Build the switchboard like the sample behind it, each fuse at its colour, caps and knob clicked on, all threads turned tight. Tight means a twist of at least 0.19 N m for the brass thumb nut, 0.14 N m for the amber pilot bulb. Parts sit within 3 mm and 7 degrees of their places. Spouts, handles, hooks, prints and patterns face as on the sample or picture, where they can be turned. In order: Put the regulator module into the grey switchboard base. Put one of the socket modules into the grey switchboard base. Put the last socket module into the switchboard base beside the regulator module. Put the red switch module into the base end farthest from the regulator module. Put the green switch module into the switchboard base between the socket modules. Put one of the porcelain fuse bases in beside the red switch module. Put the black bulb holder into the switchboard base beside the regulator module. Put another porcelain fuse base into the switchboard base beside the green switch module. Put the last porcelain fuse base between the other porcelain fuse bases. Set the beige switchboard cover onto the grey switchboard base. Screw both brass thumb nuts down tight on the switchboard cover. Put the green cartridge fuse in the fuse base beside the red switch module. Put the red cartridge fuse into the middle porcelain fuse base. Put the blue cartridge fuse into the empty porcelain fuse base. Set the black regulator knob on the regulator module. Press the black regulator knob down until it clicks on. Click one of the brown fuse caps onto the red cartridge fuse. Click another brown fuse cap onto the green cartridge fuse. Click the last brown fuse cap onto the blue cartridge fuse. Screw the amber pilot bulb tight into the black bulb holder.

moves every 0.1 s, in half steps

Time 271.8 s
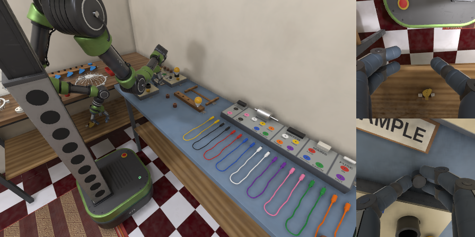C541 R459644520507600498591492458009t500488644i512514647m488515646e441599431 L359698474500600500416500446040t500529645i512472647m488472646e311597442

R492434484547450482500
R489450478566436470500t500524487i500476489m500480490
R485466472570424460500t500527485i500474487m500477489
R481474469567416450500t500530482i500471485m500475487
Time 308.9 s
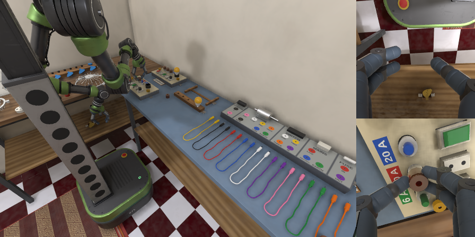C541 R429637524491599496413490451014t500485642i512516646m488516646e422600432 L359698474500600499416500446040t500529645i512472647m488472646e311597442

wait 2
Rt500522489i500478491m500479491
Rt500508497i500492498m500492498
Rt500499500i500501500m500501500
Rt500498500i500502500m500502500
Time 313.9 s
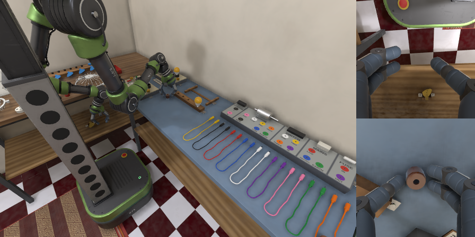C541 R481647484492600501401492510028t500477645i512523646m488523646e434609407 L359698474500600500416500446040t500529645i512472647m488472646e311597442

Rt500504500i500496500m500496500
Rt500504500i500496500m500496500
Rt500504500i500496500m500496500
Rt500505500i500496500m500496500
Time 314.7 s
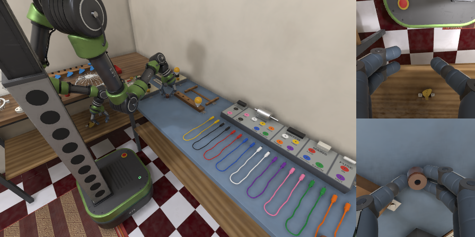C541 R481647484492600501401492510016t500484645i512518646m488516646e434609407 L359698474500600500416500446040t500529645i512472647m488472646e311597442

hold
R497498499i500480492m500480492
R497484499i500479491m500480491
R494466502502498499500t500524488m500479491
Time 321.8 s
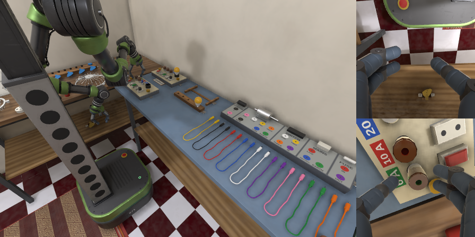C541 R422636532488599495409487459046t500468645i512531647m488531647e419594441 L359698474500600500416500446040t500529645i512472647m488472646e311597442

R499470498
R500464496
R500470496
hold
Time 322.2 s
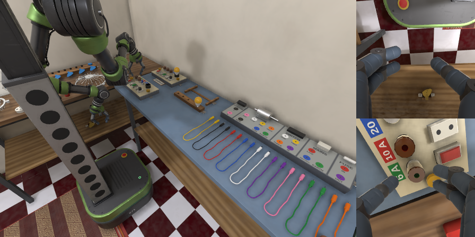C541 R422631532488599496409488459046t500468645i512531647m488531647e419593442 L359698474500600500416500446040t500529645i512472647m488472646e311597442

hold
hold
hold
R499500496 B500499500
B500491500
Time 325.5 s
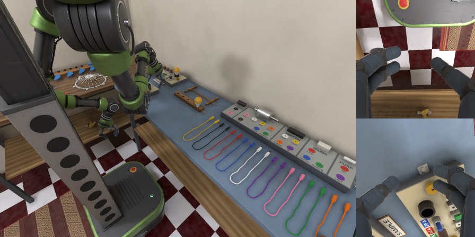C541 R463630478488599497407487465046t500468645i512531647m488531647e451602394 L386698439500600500416500446040t500529645i512472647m488472646e338597407

R603502361499516498500
R602504359499516498500
R602502359499516498500
R604504359499518498500
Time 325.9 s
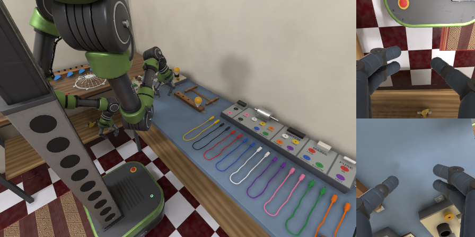C541 R479630457488599498404488473046t500468645i512531647m488531647e455608376 L386698439500600500416500446040t500529645i512472647m488472646e338597407

R604504359499520498500
R602504359499520498500
R603504361497520499500
R603502361497520499500
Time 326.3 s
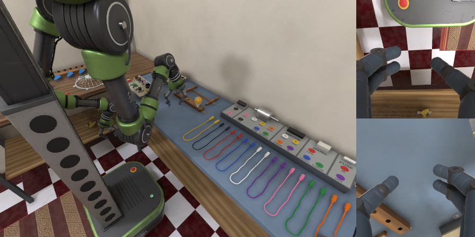C541 R496631435488599499402488484046t500468645i512531647m488531647e456612361 L386698439500600500416500446040t500529645i512472647m488472646e338597407

R603504361499520498500
R602504359499522498500
R602504359499522496500
R602504359499522496500
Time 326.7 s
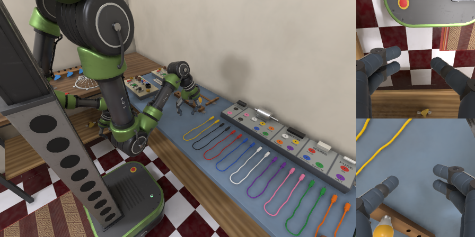C541 R512631414488599501401489495046t500468645i512531647m488531647e452612351 L386698439500600500416500446040t500529645i512472647m488472646e338597407

R603504361499522496500
R604504360499522498500
R604504360499524498500
R604504360497524499500
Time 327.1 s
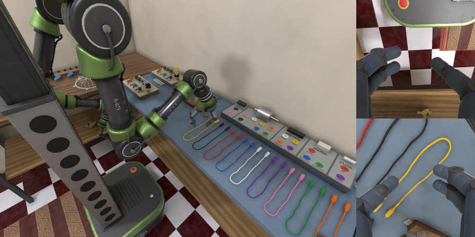C541 R528631392489599502401489507046t500468645i512531647m488531647e450612349 L386698439500600500416500446040t500529645i512472647m488472646e338597407

R604504360497524497500
R606504360497522497500
R606504360499522496500
R606504360499522498500
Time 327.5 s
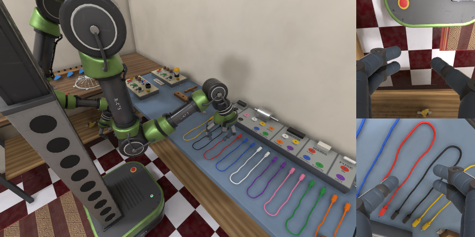C541 R544632371490599503402490520046t500468645i512531647m488531647e455612351 L386698439500600500416500446040t500529645i512472647m488472646e338597407

R606504360499522498500
R606502360497522499500
R606502360497522497500
R606502360497522497500
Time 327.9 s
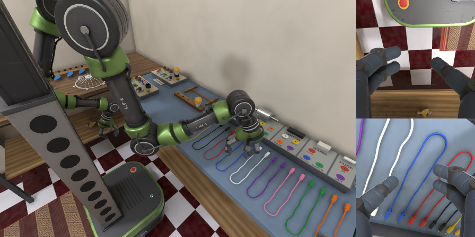C541 R561632350490599504406490531046t500468645i512531647m488531647e467611351 L386698439500600500416500446040t500529645i512472647m488472646e338597407

R606502360499522496500
R604502359499520498500
R604502360499520498500
R604502360499518498500
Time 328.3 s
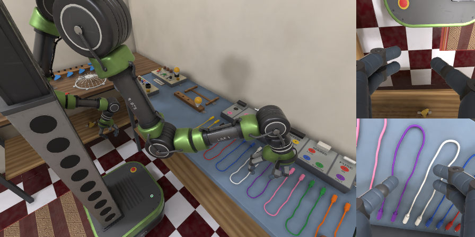C541 R577633328491600505410490542046t500468645i512531647m488531647e483607346 L386698439500600500416500446040t500529645i512472647m488472646e338597407

R606502360497518499500
R604500360497518499500
R605500362497518499500
R603504363499516496500
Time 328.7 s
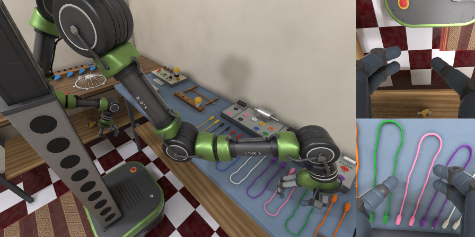C541 R593633306491600505414490550046t500468645i512531647m488531647e499599336 L386698439500600500416500446040t500529645i512472647m488472646e338597407

R602508366499516496500
R591520381499514496500
R577532399499512496500
R553542432
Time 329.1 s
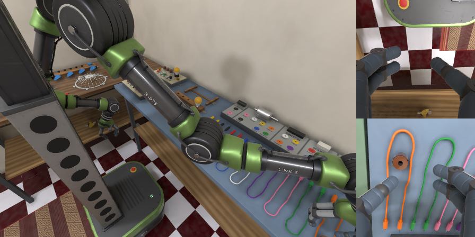C541 R607637287493600505418491556046t500468645i512531647m488531647e514585326 L386698438500600500416500446040t500529645i512472647m488472646e338597407

R530544461
R513532484499502498500
hold
hold
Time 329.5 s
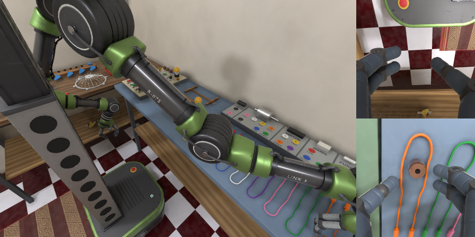C541 R610642284493600505419491557046t500468645i512531647m488531647e518579323 L386698439500600500416500446040t500529645i512472647m488472646e338597407

hold
hold
R491508499t500504500i500496500m500496500
R487518499498500501500t500505500i500495500m500495500
R484528498i500495500m500495500
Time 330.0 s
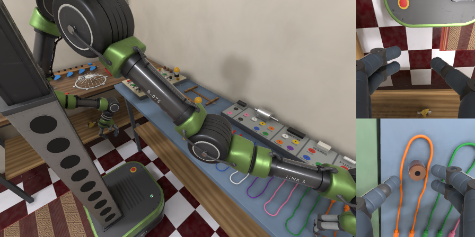C541 R610643284493600505419492558039t500472645i512528647m488528647e518580323 L386698439500600500416500446040t500529645i512472647m488472646e338597407

R487532499t500505500i500495500m500495500
R491524499t500505500i500495500m500495500
R494514500t500505500i500495500m500495500
R496504500499500498500t500505500i500495500m500495500
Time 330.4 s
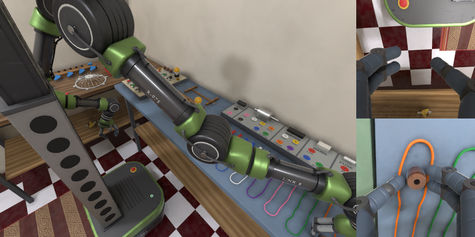C541 R609647284493600504419492558028t500477645i512522647m488522647e517580323 L386698439500600500416500446040t500529645i512472647m488472646e338597407

Rt500504500i500495500m500495500
Rt500504500i500495500m500495500
Rt500505500i500495500m500495500
Rt500499500i500495500m500494500
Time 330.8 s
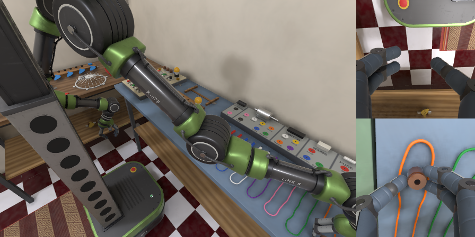C541 R609647283494600504419492558020t500481646i512518647m488518647e517581323 L386698439500600500416500446040t500529645i512472647m488472646e338597407

Rt500507498i500494498m500494498
Rt500520490i500485493m500485493
Rt500533481i500477488m500477488
Rt500534480i500474487m500475487
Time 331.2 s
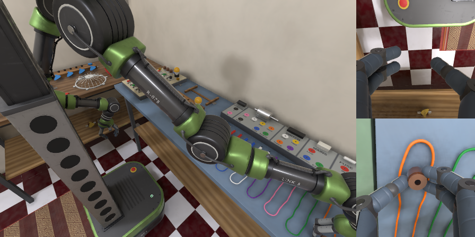C541 R609647283493600504419492558016t500484643i512517646m488516646e517581323 L386698439500600500416500446040t500529645i512472647m488472646e338597407

Rt500532482m500474487
R494496502t500526487i500476489m500478490
R491484505t500521491i500480492m500482493
R487472511m500482492
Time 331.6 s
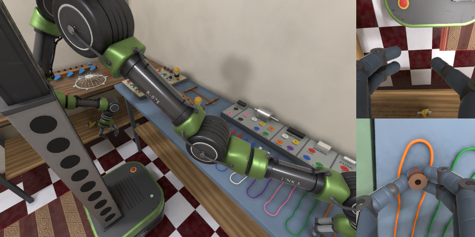C541 R609646284493600504419492558016t500483644i512517646m488516646e517581323 L386698438500600500416500446040t500529645i512472647m488472646e338597407

R473464534500496500500
R450464560500494500500
R426472591500488500500
R411478614500486500500t500525488i500477490m500479491
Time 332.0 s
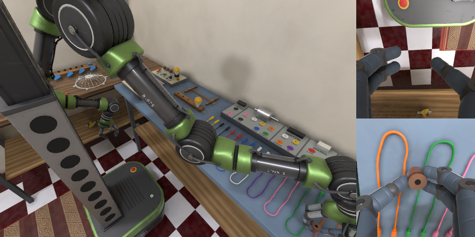C541 R602641293494600503416493554016t500483644i512517646m488516646e510589328 L386698438500600500416500446040t500529645i512472647m488472646e338597407

R401484627501484502500t500528485i500475488m500477489
R397488632501482502500t500531482i500472486m500474487
R394490636501480502500
R394492636501478502500t500530483
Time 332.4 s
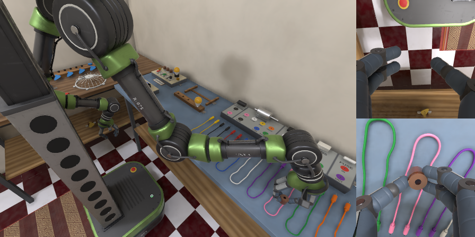C541 R587639314493600502412493546015t500484643i512517646m488515646e494602339 L386698439500600500416500446040t500529645i512472647m488472646e338597407

R394492636503476501500
R394494636503474501500
R394494636503472501500
R395494638501470502500
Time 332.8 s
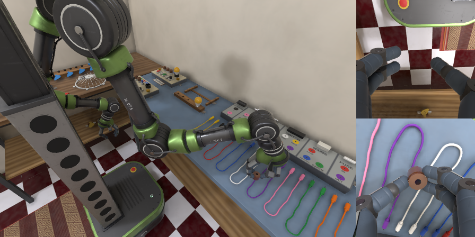C541 R571638335493600502406493534015t500484643i512517646m488515646e477609347 L386698439500600500416500446040t500529645i512472647m488472646e338597407

R394494636501470502500
R394494636501468502500
R394494636503468501500
R396494635503468501500
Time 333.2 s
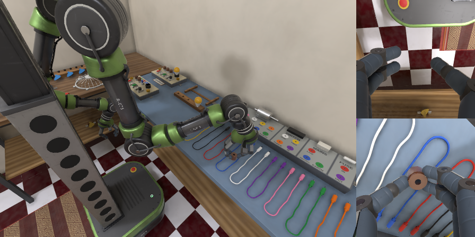C541 R555637356493600500402493517015t500484643i512517646m488515646e462612351 L386698439500600500416500446040t500529645i512472647m488472646e338597407

R396494635503470501500
R396494635501470502500
R396494635501470502500
R397494637501468502500
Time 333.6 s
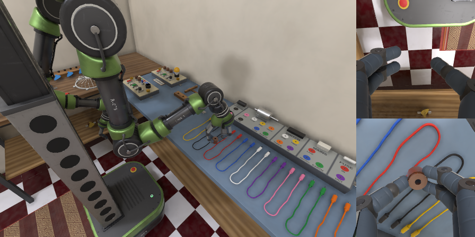C541 R539635377492600499400492501015t500484643i512517646m488515646e450612350 L386698439500600500416500446040t500529645i512472647m488472646e338597407

R397494637503468501500
R395496638503468501500
R394496636503468501500
R394496636503468501500
